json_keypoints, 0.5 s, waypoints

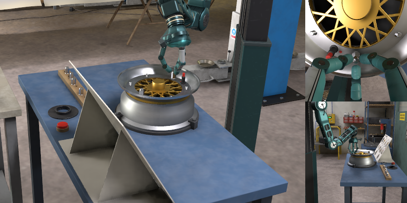R 205 351 141, 0 -1 -100, 47 -89 1, 14, tips 0 -15 152, 14 8 151, -13 8 151. Base. Camera 264 2001 813, 1 -90 -44, -100 -3 4
{"arm": {"points": [204.2, 352.1, 261.5, 196.5, 366.7, 141.4, 212.6, 336.2, 141.6], "thumb": [0.0, -15.4, 152.1], "index": [13.9, 8.0, 151.3], "middle": [-13.1, 7.5, 151.4]}, "base": [0.0, 0.0, 0.000]}

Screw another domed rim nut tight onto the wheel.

{"arm": {"points": [205.2, 353.4, 249.1, 197.1, 359.1, 129.1, 213.2, 347.2, 129.1], "thumb": [0.0, -8.5, 149.3], "index": [5.5, 3.8, 147.8], "middle": [-4.0, 2.5, 147.0]}}
